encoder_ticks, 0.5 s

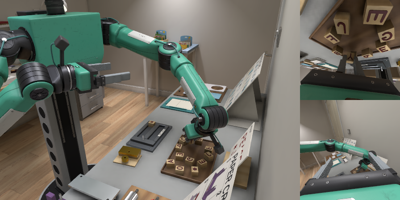R joints 34 42 -18 120 -76 51 -31, 546 -128 376, 28 96 -7, 96 -28 0, 110. L joints 80 3 -108 38 -80 110 3, 653 136 50, -54 34 -77, -53 -85 0, 21. Torso joints 670. Base. Camera 1024 -542 562, -59 69 -41, 77 64 -3
2430,2525,1848,3418,1183,2630,1697,110,2957,2084,820,2484,1141,3296,2084,21,670,0,0,2048

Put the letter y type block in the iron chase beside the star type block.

2430,2525,1848,3418,1183,2630,1697,110,3037,2326,886,2932,1041,2994,2211,0,670,0,0,2048
